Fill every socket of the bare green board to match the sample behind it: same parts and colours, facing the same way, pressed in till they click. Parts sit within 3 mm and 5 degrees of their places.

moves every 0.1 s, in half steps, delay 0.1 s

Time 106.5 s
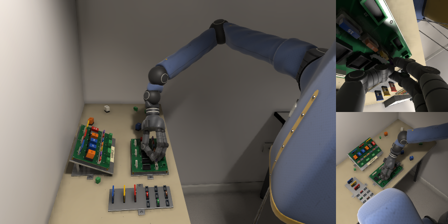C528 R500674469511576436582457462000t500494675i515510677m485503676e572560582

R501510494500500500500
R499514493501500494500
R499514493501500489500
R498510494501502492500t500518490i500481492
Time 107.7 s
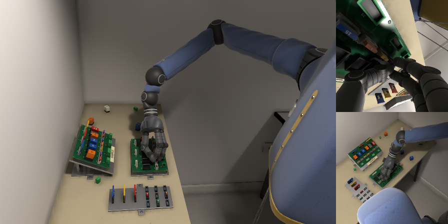C528 R500674468515575436579452462000t500492675i515511678m485505676e569560580

R502484499i500503500
Rt500498500i500500499m500504500
Rt500496501i500499500m500505501
R500498497t500496501m500505501
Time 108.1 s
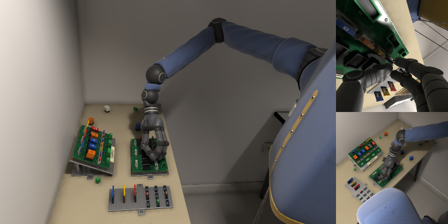C528 R500672468515575436579452462000t500490675i515515678m485508676e570559581

Rt500495501i500501501m500505502
R500492497m500504501
R501488494
R499484477501500502500
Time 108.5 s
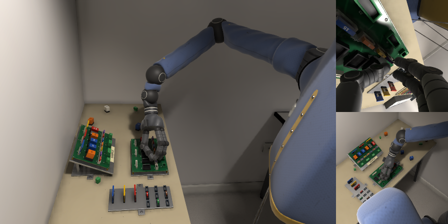C528 R500672468515575436579452462007t500485676i515514678m485513678e570559581

R497484453503498503500
R493488420505498506500
R491494393506500508500e441506463
R490498381506500508500e429504455
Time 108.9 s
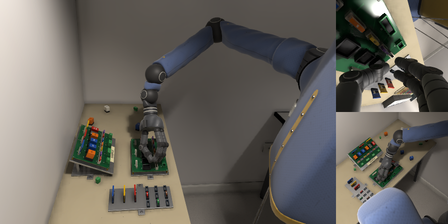C528 R499669460514577438580454462008t500484676i515515678m485515678e565559578

R490500378505500509500e427506449
R490500381506500510500
R492502390505500509500
R492506413504500507500
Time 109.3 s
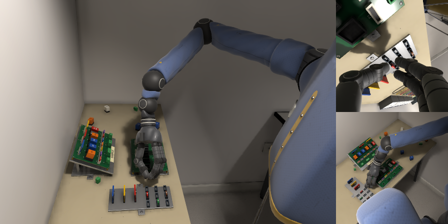C528 R496670436510580441583461460008t500484676i515515678m485515678e549559567

R495512441
R498508470503502503500
hold
hold
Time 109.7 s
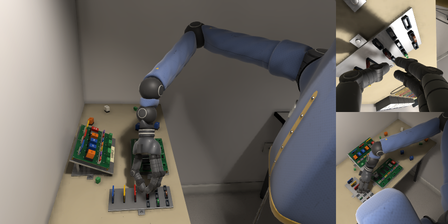C528 R494672423507582443584464459008t500484676i515515678m485515678e540562559

hold
hold
hold
R500508497
R500520497
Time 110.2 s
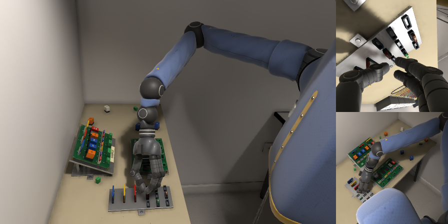C528 R494672422506582443584465458008t500484676i515515678m485515678e540562559

R500526497e496516498
R500524497e496514498
Re500510500
R502504499500500500500
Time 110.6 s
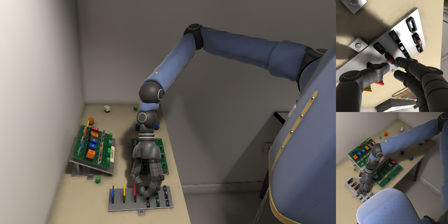C528 R494677422506582443584465458008t500484676i515515678m485515678e539565558

hold
Rt500499501
Rt500503500i500496500m500496500
Rt500504500i500495500
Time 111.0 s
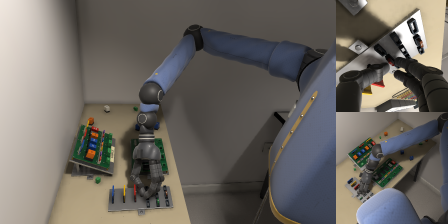C528 R494677423506582443584465458008t500484677i515515678m485515678e539565558

Rt500505500i500495500m500495500
Rt500505500i500495500m500495500
Rt500505500i500496500m500495500
R503498497t500503498i500496498m500498499
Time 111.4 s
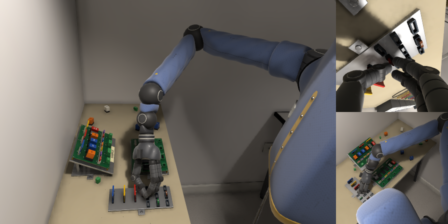C528 R494677423506582443584465459000t500489677i515510679m485509678e539565558

Rt500507497i500493497m500496498
Rt500510494i500490495m500494496
Rt500509496i500491496
Rt500509496i500489496m500495498
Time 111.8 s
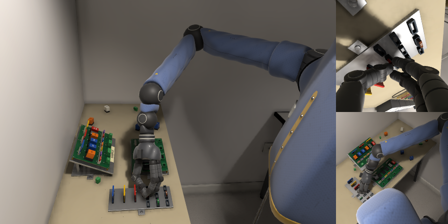C528 R495677422506582443584465459000t500492675i515509678m485505676e539565558

hold
hold
R500482497
R503468503
R507462530e529474528
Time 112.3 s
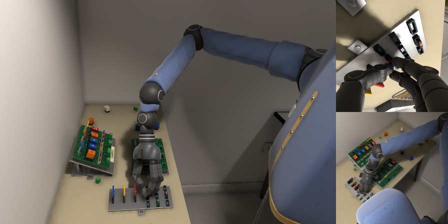C528 R495677422506582443584465458000t500492675i515509678m485504676e539565558

R514468564499500498500e551470543
R518474594500500497500
R523482609
R521484613502500496500
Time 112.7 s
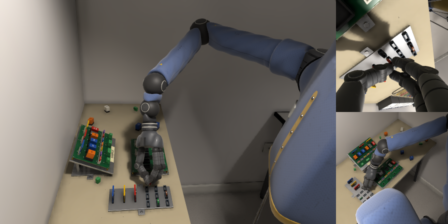C528 R497670434507582443584464458000t500492675i515509678m485504676e549559567

R520488608e576478551
R517496582
R510504556500498497500
R506506526
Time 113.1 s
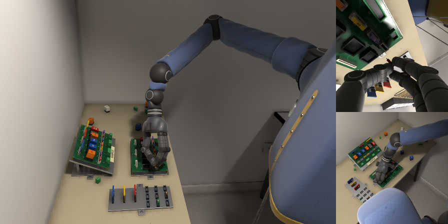C528 R501668456508582443583463458000t500492675i515509678m485504676e565555578

hold
hold
Rt500508497i500489495
hold
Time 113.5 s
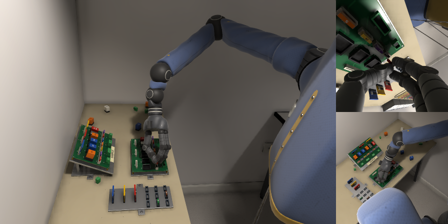C528 R502669460509582443583462459000t500492675i515509678m485504676e567555579

R502498499
hold
R502498499
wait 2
R503504497i500488494m500495498
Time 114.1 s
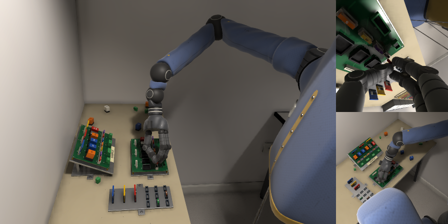C528 R502669460509582443583462459000t500492676i515509678m485505676e567555579

R504510499
R504516499
R503514500
R503508497
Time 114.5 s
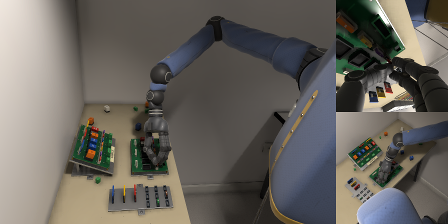C528 R502672460509582443583462459000t500492676i515509678m485504676e567557579

hold
hold
hold
R497502497t500514493i500483492m500491496
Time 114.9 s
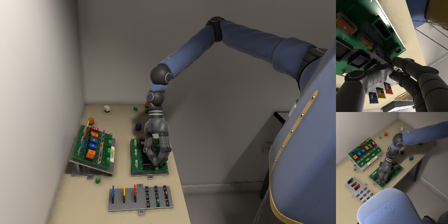C528 R503672460509582443583462459000t500492676i515509678m485504676e567557579

R495502497t500518491i500480490m500488494
R492502496i500479490
R495502497t500517491m500488494
R496502498i500478489
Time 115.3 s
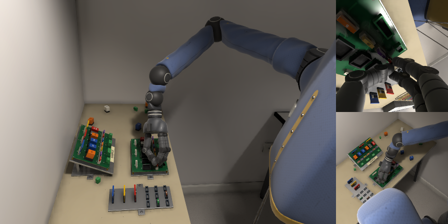C528 R501672460509582443583462459000t500493675i515509678m485503676e566557578

hold
hold
hold
R497506497
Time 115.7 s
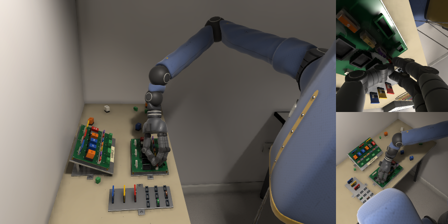C528 R501672460510582443583462459000t500493675i515509678m485503675e566557578

R497508497
R499510498
R500510497
hold
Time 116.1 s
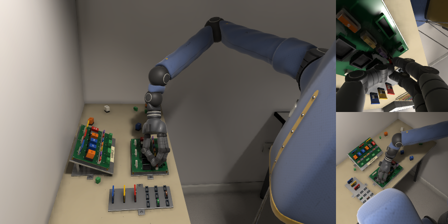C528 R501673460510582443583462459000t500494675i515509678m485503676e565558578

hold
hold
R499508498
R500512500502500499500
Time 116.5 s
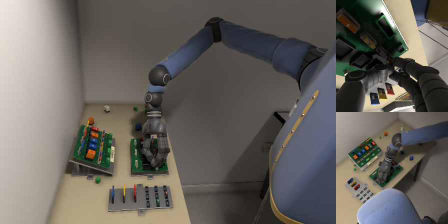C528 R501673460510582443583462459000t500494675i515509678m485503676e565558578

R499514498502500493500
R497514497501500489500
R497512497502502490500
Rt500519490i500480492
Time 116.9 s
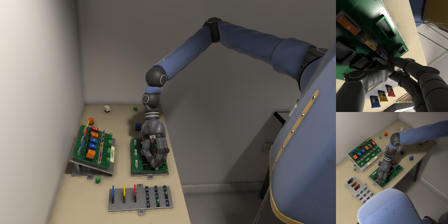C528 R501674460514581443580457459000t500494675i515510678m485503676e563558576

hold
hold
R503504497t500509495i500489496m500494497
R505496496t500499500i500499500m500499500e504494502
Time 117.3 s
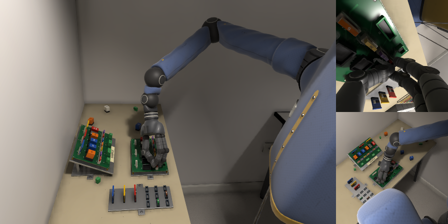C528 R501675460515581444579456458000t500495674i515511678m485504676e562558576

R505494496t500498500i500501499m500501500
R503494495t500497500i500503500m500502500
R502488496t500497500i500504500m500504500
R502482499
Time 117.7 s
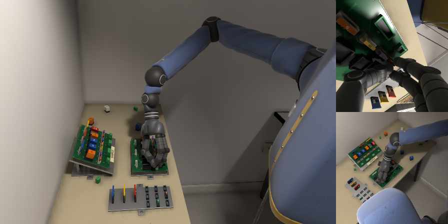C528 R501674460515582444580457458000t500491675i515512678m485505676e562557576

R502486499t500497500m500504501
Rt500496501i500500499m500505502
Rt500496501m500505502
Rm500504501
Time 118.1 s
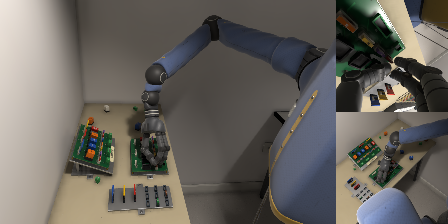C528 R501672460515582444580457458002t500487676i515514678m485510677e562556576

Rt500495501i500504501m500506501
R502492499t500492500i500506500m500508500
R499486496502502499500t500493500
R487480490508516494500t500496500i500504500
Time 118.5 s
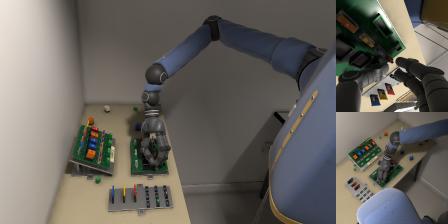C528 R501671460515582444579457457014t500481676i515518678m485517678e562556576

R473478483516532484500
R461480478522546479500e460486471
R454484476525556477500e452482464
R453486474526560478500
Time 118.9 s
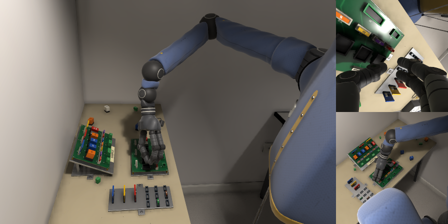C528 R495668457511586451561455435019t500478676i515520678m485520678e558553573

R453486474525562480500
R455488475524562482500
R454490476523564484500e449490454
R453490474521564488500e449486451
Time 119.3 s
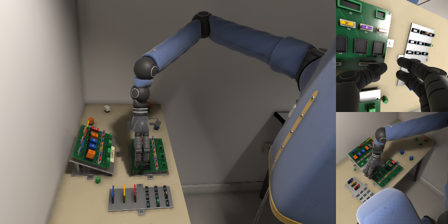C528 R484666453505593463519463409019t500478676i515520678m485520678e547551565

R453488474519566489500e452492454
R454488473518566490500e452492452
R454490473518566493500e451492447
R454490476517568496500e452496446
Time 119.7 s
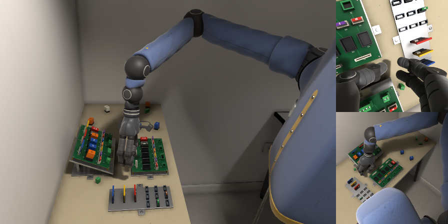C528 R474664449498597475471476407019t500478676i515520678m485520678e537548555

R454486476516568497500e453494443
R453490474514568498500e452494439
R454490473514568501500e452498436
R453492474514568504500e455496436
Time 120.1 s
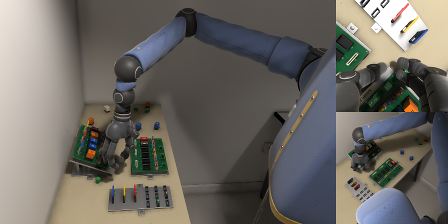C528 R464663445492599488430486430019t500478676i515520678m485520678e527546543

R454492476511568507500
R454498476510568509500e459498435
R455508475509566511500e457478421
R461528475507560512500e460488424
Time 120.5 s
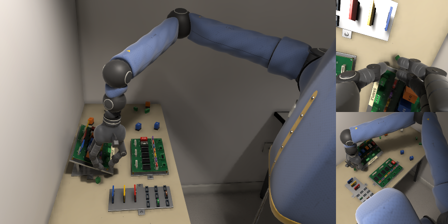C528 R453662441485599502406486470019t500478676i515520678m485520678e518546529

R468544480506550510500e465516436
R481556490504530507500
R492556496
R500536500
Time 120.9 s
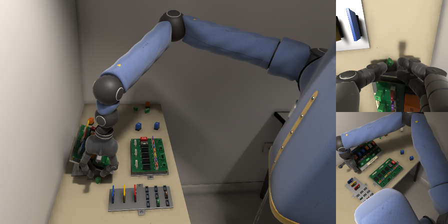C528 R447672438482598510402482499019t500478676i515520678m485520678e511546516

R503512497
hold
hold
hold
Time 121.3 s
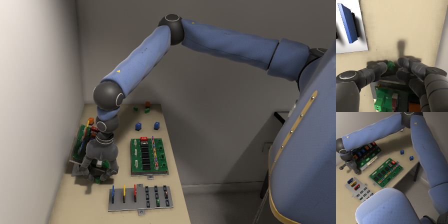C528 R447675438481598510402481498019t500478676i515520678m485520678e510550516

hold
R500502500504496489500
R497504500506492479500
R495506497507490474500e477486441
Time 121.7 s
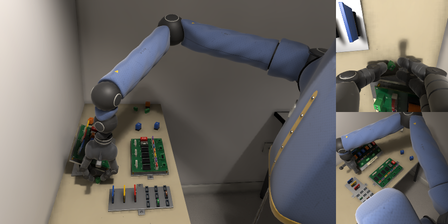C528 R447676438486598511401486496019t500478676i515520678m485520678e509550515

R496508498507492474500e476472431
R497512497505494481500e482486447
R500518497502496490500e488508471
R503512500
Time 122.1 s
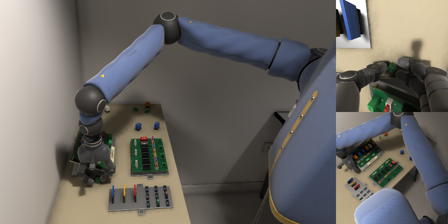C528 R446679438501599514400502491019t500478676i515520678m485520678e505547504

hold
R502498499
R500498497
hold
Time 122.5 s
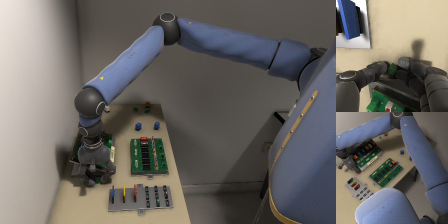C528 R447680438501599514401502490019t500478676i515520678m485520678e505547503

hold
Rt500505500i500495500m500496500
hold
R503498497t500505500m500496500
Rt500505500i500495500m500496500
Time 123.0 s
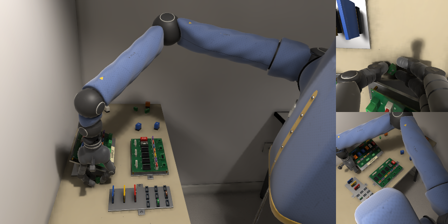C528 R446680438501599514401502490013t500482677i515517678m485517678e505548503

Rt500505500i500495500m500496500
Rt500501500m500501500
Rt500499500i500495500m500501500
Ri500495500
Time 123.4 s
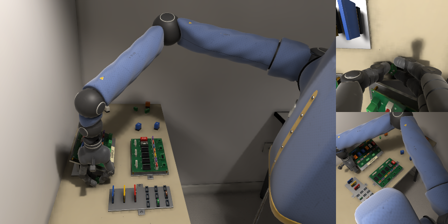C528 R447680438501599514401502490006t500485677i515512678m485516678e505548503

Rt500501500i500498500m500499500
Rt500507498i500498499m500495499
Rt500512495i500495497m500491497
Rt500514494i500492496m500488496
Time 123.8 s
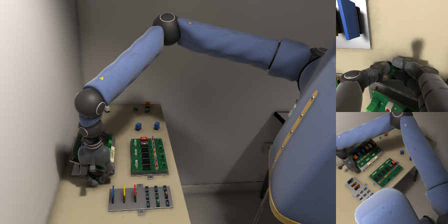C528 R447680438501599514401502490004t500485677i515508678m485516678e505548503

Rm500488495
Rm500487495
Rm500486495
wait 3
R500486482
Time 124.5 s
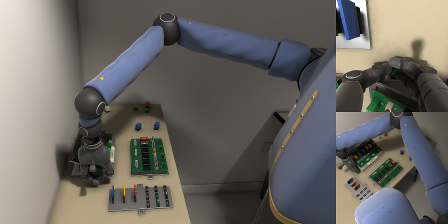C528 R447680438501599514401502490000t500489675i515503675m485516678e505548503

R498476460e490474456
R495478429502500499500e482466422
R493490407e478488411
R494506414e480512423
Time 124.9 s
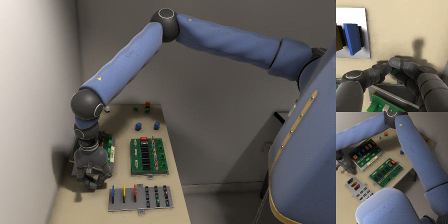C528 R446677428501599515401503490000t500489675i515503675m485516678e503543495

R494514440
R497508471
R501500489
hold
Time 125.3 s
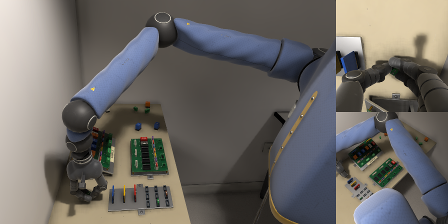C528 R444679418502599515401503490000t500489675i515503675m485516678e500545483

hold
R502502499
R502504499
R502504499
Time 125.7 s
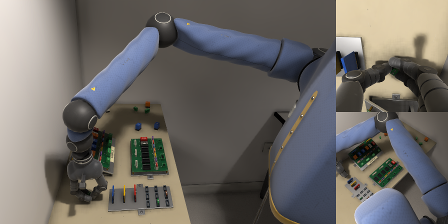C528 R444679418502599515401503490000t500489675i515503675m485516678e500545483

R502502499
R502502499t500509496m500485494
hold
hold
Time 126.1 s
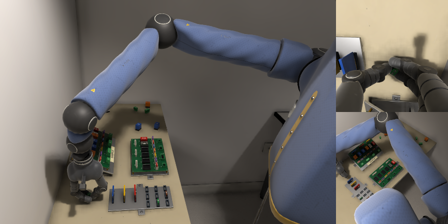C528 R444680418502599515401503490000t500489675i515503675m485516678e500546483

R499498498t500507497m500489496
Rt500502499i500499500m500496499
R499496498t500499500i500501500m500501500
R499494498t500498500i500503500m500502500
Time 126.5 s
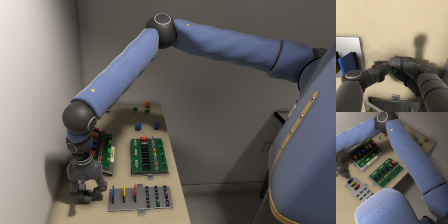C528 R444680418502599515401503490000t500488676i515503675m485516678e500546483

R500486497t500497500i500504500m500503500
R502480499t500496500i500505501m500504500
R502482499t500494500i500511502m500505500
Ri500511502m500501499
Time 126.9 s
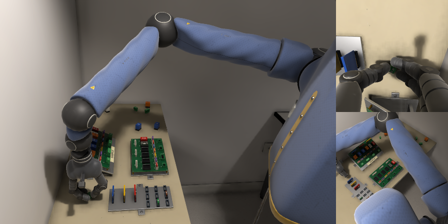C528 R444678418501599515401503490007t500484676i515507675m485520679e500545483

Ri500510502m500498500
Rt500498501
Rt500497501i500505501m500499500
R502492499m500501500
